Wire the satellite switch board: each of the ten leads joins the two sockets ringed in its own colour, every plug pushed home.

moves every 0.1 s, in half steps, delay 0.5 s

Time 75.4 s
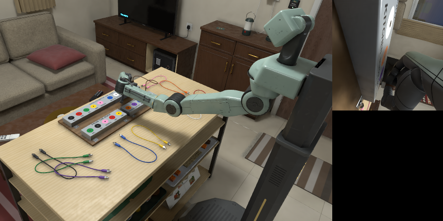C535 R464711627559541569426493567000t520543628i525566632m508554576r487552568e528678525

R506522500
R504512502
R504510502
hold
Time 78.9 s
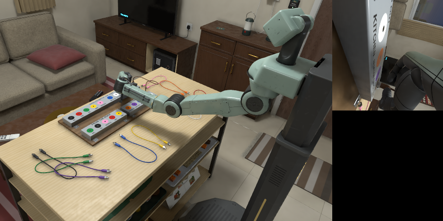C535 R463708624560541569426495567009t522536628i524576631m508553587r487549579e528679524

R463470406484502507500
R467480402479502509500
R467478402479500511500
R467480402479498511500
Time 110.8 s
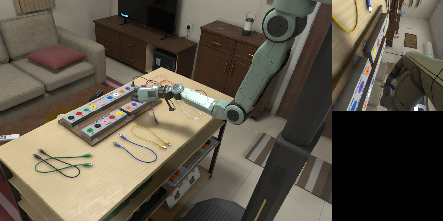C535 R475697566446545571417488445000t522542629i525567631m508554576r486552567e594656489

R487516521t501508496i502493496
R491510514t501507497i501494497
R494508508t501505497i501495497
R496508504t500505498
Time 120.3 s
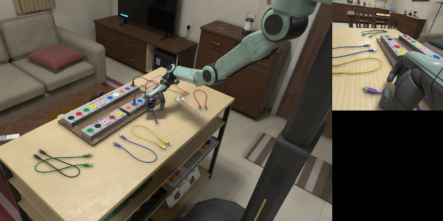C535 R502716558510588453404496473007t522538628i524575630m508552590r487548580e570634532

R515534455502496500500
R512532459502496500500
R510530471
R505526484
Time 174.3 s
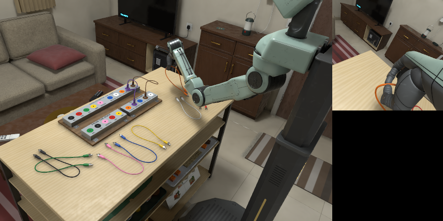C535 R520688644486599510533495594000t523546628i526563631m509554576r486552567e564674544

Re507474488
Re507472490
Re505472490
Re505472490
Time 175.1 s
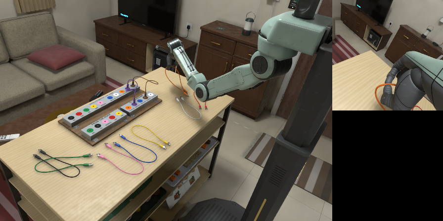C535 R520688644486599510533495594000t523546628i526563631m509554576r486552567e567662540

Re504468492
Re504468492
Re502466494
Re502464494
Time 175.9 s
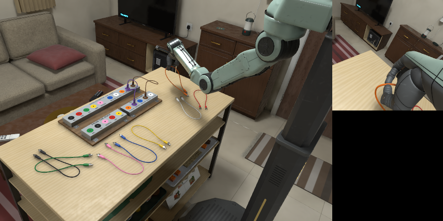C535 R520689644486599510533495594000t523546628i526563631m509554576r486552567e569649537

Re500466498
R500498498e500474498
Re500480498
hold
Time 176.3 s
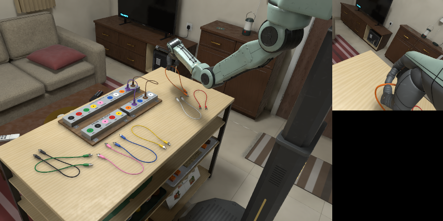C535 R520689644486599510533495594000t523546628i526563631m509554576r486552567e569641536

Re500486500
hold
hold
hold
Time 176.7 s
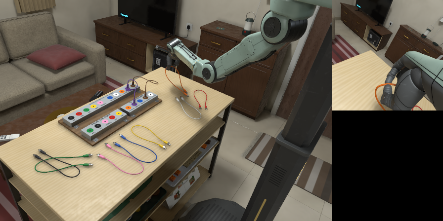C535 R520688644486599510533495594000t523546628i526563631m509554576r486552567e569634536

hold
hold
R516482493500502500500
R533464482502504498500
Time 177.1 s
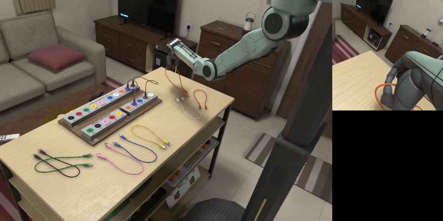C535 R520688644486599510533495594000t523546628i526563631m509554576r486552567e569631536

R548450473502506498500
R556440465502506498500
R555432457502506498500
R545430446502506498500
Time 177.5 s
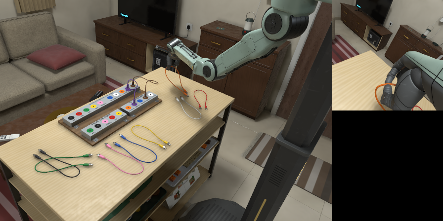C535 R520688643486599510533495594000t523546628i526563631m509554576r486552567e569631536

R528430435504504498500
R506432424
R487440415502500500500
R473450412502498502500
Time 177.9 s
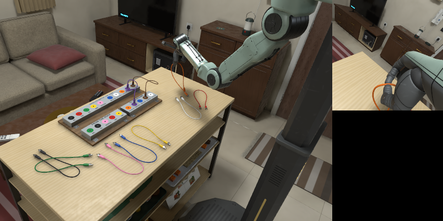C535 R531676637487598513537493593000t523546628i526563631m509554576r486552567e575638529

R463460410
R457470407500498502500
R455482403
R458492401
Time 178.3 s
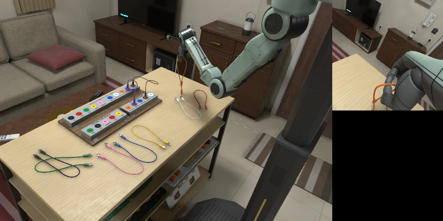C535 R536661622488598516539490591000t523546628i526563631m509554576r486552567e579644520

R458500401498498502500
R456502401
R456504401498498502500
R456502401498496502500
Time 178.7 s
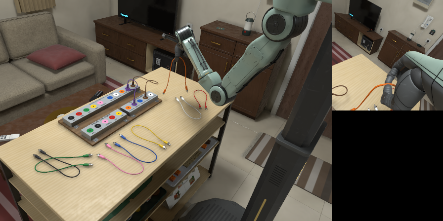C535 R528654602486597518538489592000t523546628i526563631m509554576r486552567e578647510

R458504401498496504500
R456504401498496504500
R456504401498494504500
R458504401498494504500
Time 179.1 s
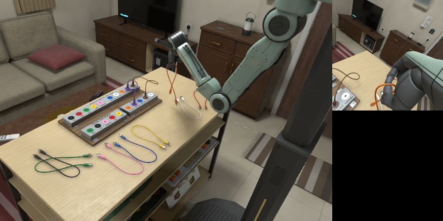C535 R519653581484597518538489592000t523546628i526563631m509554576r486552567e578650500

R461510410498494504500
R466520424496496502500
R484540457494500500500
R508558494494504496500
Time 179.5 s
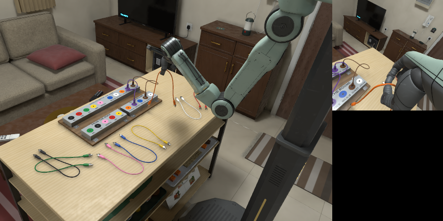C535 R509654559481597517536490593000t523546628i526563631m509554576r486552567e578651492

R528568530494506492500
R539568554496508492500
R546564567498508494500i500493497
R550556573500508496500
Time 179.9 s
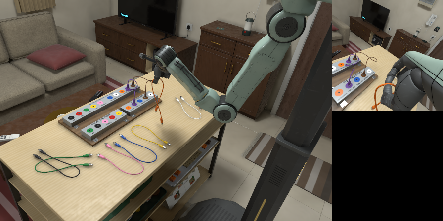C535 R502657541479597516533492594000t523546628i526563631m509554576r486552567e578652486

R552550575500506498500
R554544577500506498500
R554542579502506498500
R554546579502506498500
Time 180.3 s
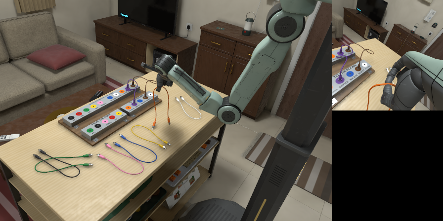C535 R509672549485598513538493592000t523546628i526563631m509554576r486552567e583653486

R552552575
R546560571500502498500
R542570565500502498500
R537578556500502500500
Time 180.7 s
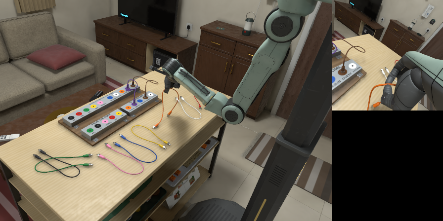C535 R520683566488598513542493590000t522545629i525563631m509554576r486552567e589654488

R533584548498502500500
R528584542
R522574533500500500500
R517560527
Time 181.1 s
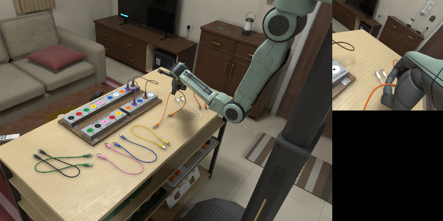C535 R531696582490599513544493589000t522545629i525563631m509554576r486552567e592655490

R513548521
R511542517
R507528510
hold
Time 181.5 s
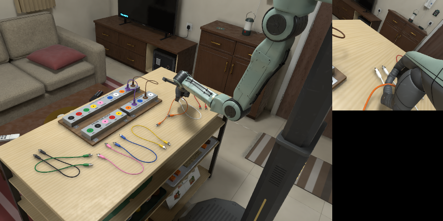C535 R538715592490599510545495589000t522545629i525563631m509554576r486552567e592654493

hold
hold
hold
hold
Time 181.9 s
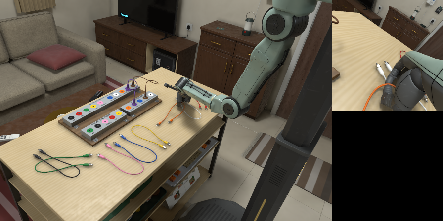C535 R541725596490599510545495589000t522545629i525563631m509554576r486552567e591654496

R500498498t500506498i501495497m500500501r500499502
R500480494500498500500t500502499i500501499m500497504r500497507
R498462492t500495500i499509500m500497509r500499508
R499460488498494500500t500492500i498512500m499499508r500498510
R495470484496488502500t500491500i498512500
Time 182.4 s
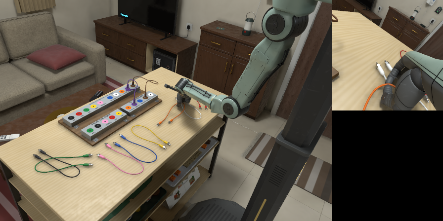C535 R541726596490599511545495589000t522545629i525563631m509554576r486552567e591654496

R495480480494478506500t500495500i499505500m500500503
R495486480493470510500t500499500m500500503
R495488478493468510500i500499500
R495488474493468512500m500501502
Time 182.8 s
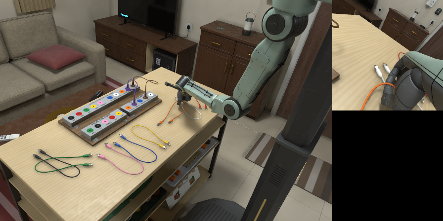C535 R541720595490599511544495590000t522544629i525568631m509551583r487550574e593654495

R494490470493466512500m500501502
R492490471495466512500
R492492471495468512500
R494494472495468512500
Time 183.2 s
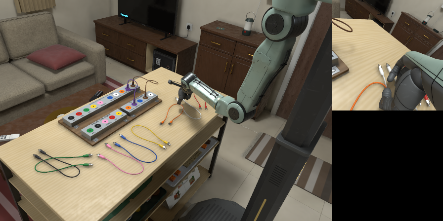C535 R540716590484599504527501596007t522537629i523576631m508551587r487549579e597655490

R494498472495466512500
R494498472495466514500
R494500472495468514500
R491502473495468512500
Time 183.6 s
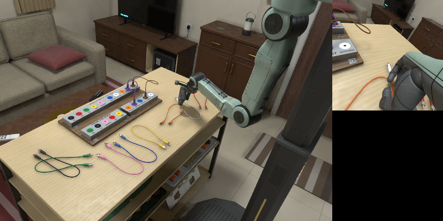C535 R538713584476597495501506600007t522538629i524575631m508552589r487549579e602656485

R491504473495466512500
R493506474495466514500
R493508474495468514500
R491508473497468514500
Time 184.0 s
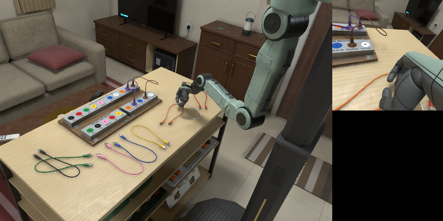C535 R536713577470594484476508597007t522538629i524575631m508552589r487549579e605656481

R493510474497466514500
R493510474497466514500
R491508475497468514500
R493508478497470514500
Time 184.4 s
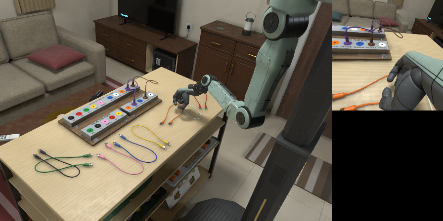C535 R534714570466590473451507587007t522538629i524575631m508552589r487549579e605656481

R495506482497476512500
R495504486500484508500
R498502492500492504500
hold
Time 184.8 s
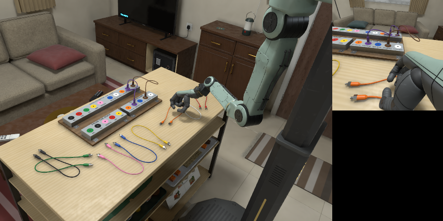C535 R532715564465586463430502572007t522538629i524575631m508552589r487549579e604656485

hold
hold
R493510488500496500500
R486520471500490500500
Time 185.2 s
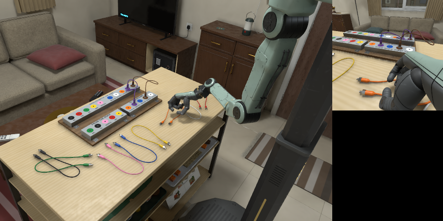C535 R531717560465583457420497560007t522538629i524575631m508552589r487549579e603656489

R482526461498488500500
R480526459498488500500
R482524465500488500500
R487522473500488500500
R493520484
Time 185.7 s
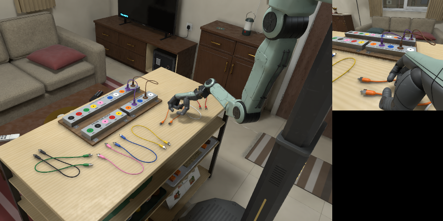C535 R531717559465583456419497558007t522538629i524575631m508552589r487549579e603656489

R495518490
R498518494
R500518498
R500514498
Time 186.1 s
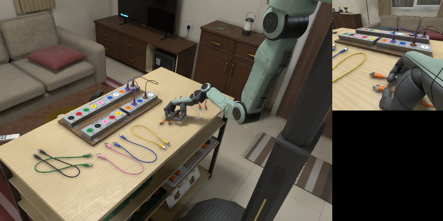C535 R527723550470583453414498550007t522538629i524575631m508552589r487549579e602656489

R500514498i500498500
Rt499503501i500495500
Ri501495500
Ri501495500
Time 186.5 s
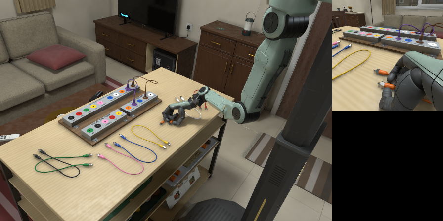C535 R526727547471583452412497548007t522538628i524575631m508552589r487549579e602656489

Rt499502501i501495500
Rt498502501i500495500
Rt498503501i500497500
Rt499501499i501497498
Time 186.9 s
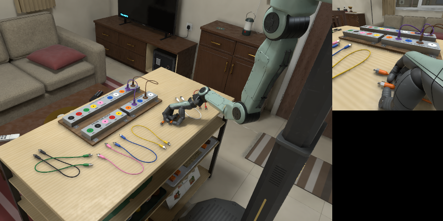C535 R526727548471583453412497548006t523538628i524574631m508552589r486549579e602656489

Rt499506498i501492496m500500497r500500497
Rt500510496i502489494m500500496
R500512498t500511496i502489494r500500496
R500504498m500500496
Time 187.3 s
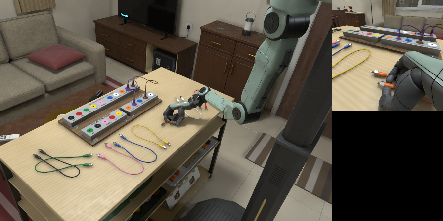C535 R526727548471583453412497548001t524541628i525568631m508552589r486549579e602656489

R502496496m500500496r501500497
R500486498t500511495i502489494m500500496r500501497
R500478500t500510496i502490496m500500496r500501497
R500472498t499506497i501493497m500500496r500501497
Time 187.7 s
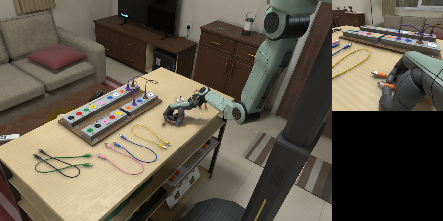C535 R525727548471583453412496548000t524541628i525566630m508552587r486549578e602656489

R500472500t500505498i501495498r500501497
R500484500m500501497r500501497
R500496500r500501497
Rm500501498
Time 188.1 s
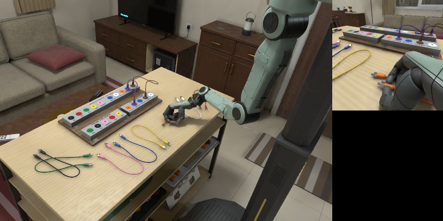C535 R525726547471583452412497548000t523542629i525566630m508552582r487549574e602656488

hold
R500498500
R492490502508496502500
R482482503516494503500
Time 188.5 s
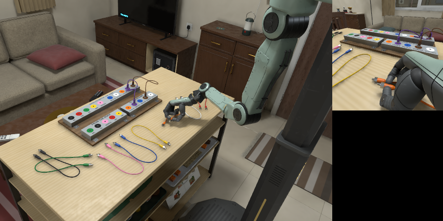C535 R526721547471583452412497548000t523541629i525566631m508553578r486551570e603656487

R472474502522490503500
R466468502528488506500
R464466502532488508500
R464466502532488508500t500506497i501494496r500501499
R462468502532486506500
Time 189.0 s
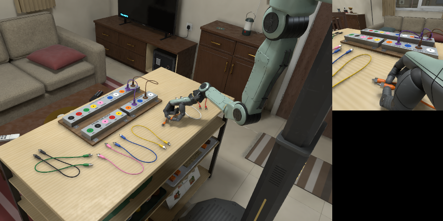C535 R525720548471584453412496547000t523541629i525566631m508554576r486551568e603656487

R460470502532486506500i500495497
R460472504532488506500i500494497
R462474504532488508500t500507497i501493497
R462478504532488508500t500506497i501494497m500501500
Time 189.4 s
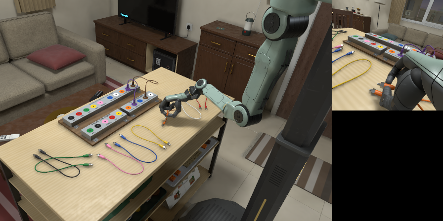C535 R518714549471591469409484537000t523541629i525566631m508554576r486551568e603656485

R460480504532488506500t500507497i501493497
R460482502534488506500t501509496i502492495
R462484502534488506500t501507497i502493496
R466486502532488506500t501509496i502492495
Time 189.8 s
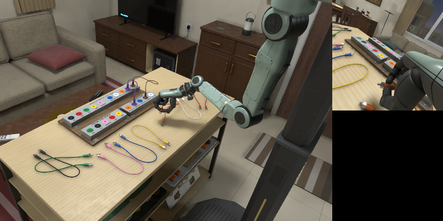C535 R509707550470595489406473522000t523541629i525566631m508554576r486552567e603656483

R466488502532488506500t501507497i501493497
R466492502534488504500t501509496i501492496
R468492502534488504500t500507497i500493497
R468492500532488504500t500506497i500495497
